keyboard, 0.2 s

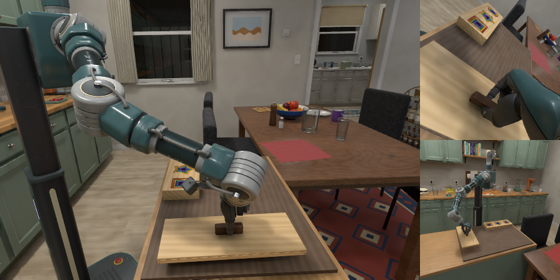R 41 405 494, 1 100 0, -4 0 100, 5, tips 15 31 124, 16 58 126, 7 44 67, -10 40 60, -21 40 54. Base. Camera 492, -1 34 94, 100 2 0

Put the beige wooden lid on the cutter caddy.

> a4 r12 w12 e3 x5 middle 0 0 -1 ring 0 0 -1 little 0 1 -1
